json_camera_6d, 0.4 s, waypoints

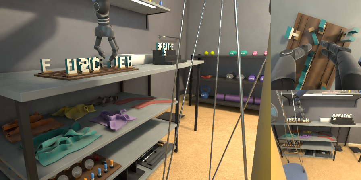R -161 -194 1023, 1 84 55, 94 17 -29, 28, tips 0 -24 177, 15 23 178, -15 31 178. Base. Camera 906, -2 -98 -21
{"arm": {"position": [-0.161, -0.194, 1.023], "rotation": [0.336, -0.521, 0.785, 0.942, 0.174, -0.287], "gripper": 0.028, "thumb": [0.000, -0.024, 0.177], "index": [0.015, 0.023, 0.178], "middle": [-0.015, 0.031, 0.178]}, "base": [0.000, 0.000, 0.000]}

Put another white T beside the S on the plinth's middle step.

{"arm": {"position": [-0.160, -0.162, 1.036], "rotation": [0.345, -0.516, 0.784, 0.938, 0.182, -0.294], "gripper": 0.028, "thumb": [0.000, -0.024, 0.177], "index": [0.015, 0.022, 0.179], "middle": [-0.015, 0.030, 0.178]}, "base": [0.000, 0.000, 0.000]}
